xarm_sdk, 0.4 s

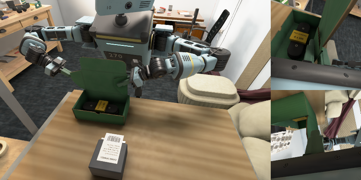R 409 -196 166, -2 87 -50, -100 -2 0, 0. L 417 70 174, 12 -86 -50, -99 -14 0, 9. Base. Camera 954 248 627, -74 -13 -66, -20 98 3
right.set_servo_cartesian([409.2, -196.2, 166.2, 179.7, 60.2, -89.0])
right.set_gripper_position(0)
left.set_servo_cartesian([416.6, 69.7, 174.4, 179.5, -59.9, -81.5])
left.set_gripper_position(67)
base.move(0.0, 0.0, 0.0)

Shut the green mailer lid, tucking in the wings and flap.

right.set_servo_cartesian([463.4, -161.0, 166.3, 179.8, 60.1, -89.0])
left.set_servo_cartesian([416.8, 70.2, 174.9, 179.7, -59.9, -81.5])
left.set_gripper_position(0)
